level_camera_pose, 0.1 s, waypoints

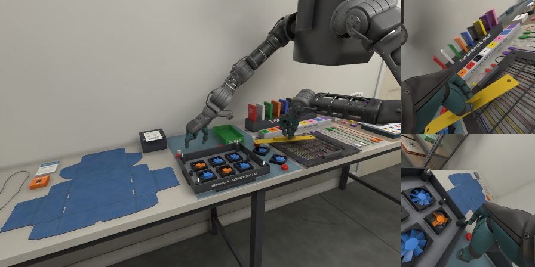R -47 405 862, -16 95 25, -88 -2 -48, 45, tips 15 6 124, 15 87 125, 6 44 74, -10 40 66. L 379 427 938, 0 100 3, 12 3 -99, 7, tips 14 -35 124, 23 -57 125, 6 -58 125, -10 -43 56. Base. Camera 1292, -2 38 92, 100 6 0
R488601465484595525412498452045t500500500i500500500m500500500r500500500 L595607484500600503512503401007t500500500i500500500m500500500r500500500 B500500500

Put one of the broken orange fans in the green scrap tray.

R498601455489598518410498456045i500501500 L595607484499600503512503401000t502486495i499509497m500507497 B499500500
